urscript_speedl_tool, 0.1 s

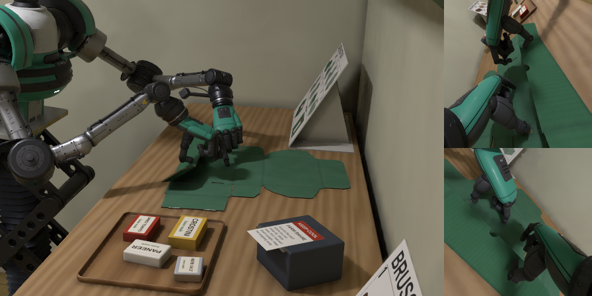R -37 498 1356, 6 100 -1, 99 -6 13, 30, tips 17 16 107, 16 78 108, 6 44 74, -10 40 66, -21 39 60. L 16 519 1479, 11 99 1, -12 1 99, 60, tips 11 3 124, 12 -100 124, 6 -44 73, -10 -41 65, -21 -39 59. Base. Camera 533, 1 32 95, 100 -2 0

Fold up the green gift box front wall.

speedl(in_tool([0.029, -0.099, -0.087, 0.00, 0.00, 0.00]), a=5) # right
rq_move(168) # right
set_thumb([-0.005, -0.037, 0.029]) # right
set_index([-0.011, 0.027, 0.029]) # right
set_middle([0.000, 0.000, 0.000]) # right
set_ring([0.000, 0.000, 0.000]) # right
set_little([0.000, 0.000, 0.000]) # right
speedl(in_tool([0.000, 0.000, 0.000, 0.00, 0.00, 0.00]), a=5) # left
rq_move(99) # left
set_thumb([0.000, 0.000, 0.000]) # left
set_index([0.000, 0.000, 0.000]) # left
set_middle([0.000, 0.000, 0.000]) # left
set_ring([0.000, 0.000, 0.000]) # left
set_little([0.000, 0.000, 0.000]) # left
set_base([0.003, 0.001, 0.00])
